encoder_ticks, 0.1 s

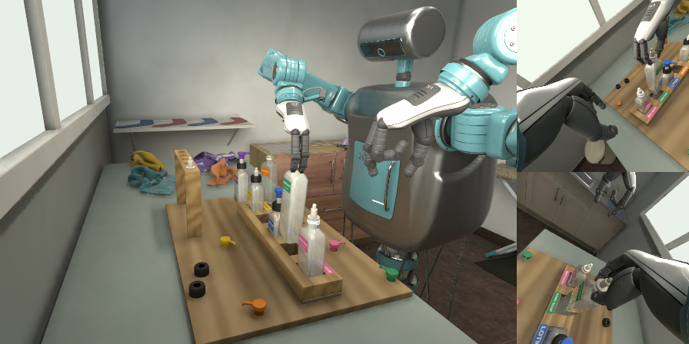R joints 124 8 -100 92 109 -47 11, 437 115 261, 0 -1 -100, 32 95 -1, 17, tips 15 30 124, 24 63 125, 6 62 125. L joints 88 91 -48 120 107 -79 20, 387 347 312, -6 -20 -98, -95 30 0, 25, tips 15 -19 124, 15 -74 125, 7 -44 74. Torso joints 299. Base. Camera 749 745 447, -32 -90 -28, -94 33 2
3455,2144,906,3091,3292,1509,2168,17,15,30,124,24,63,125,6,62,125,3052,3086,1498,3417,3270,1153,2274,25,15,-19,124,15,-74,125,7,-44,74,299,0,0,2048

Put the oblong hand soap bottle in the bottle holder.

3453,2143,894,3101,3273,1525,2192,2,17,50,118,22,52,122,6,54,122,3052,3086,1498,3417,3271,1153,2274,25,15,-18,124,15,-74,125,7,-44,74,299,0,0,2048
